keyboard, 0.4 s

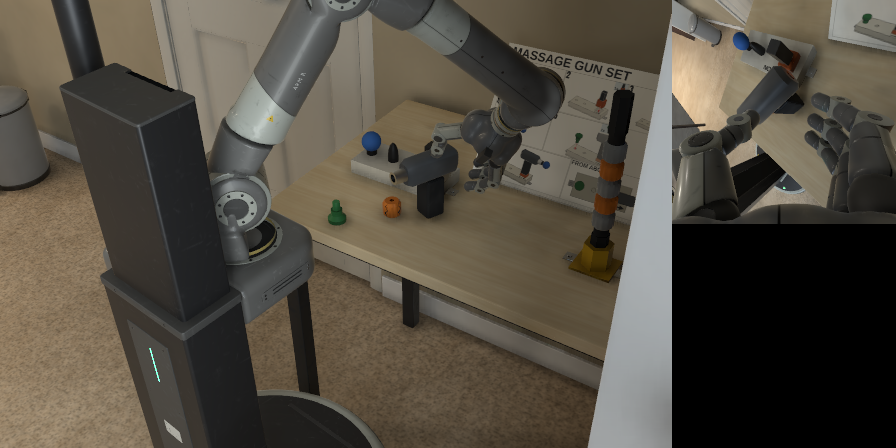R 190 837 1343, -38 76 53, 83 53 -16, 65, tips 0 -45 176, 30 44 178, 0 43 178, -30 43 178. Base. Camera 992, -4 59 81, 100 6 0

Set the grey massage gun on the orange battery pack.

> a4 r14 w13 k15 e6 j2
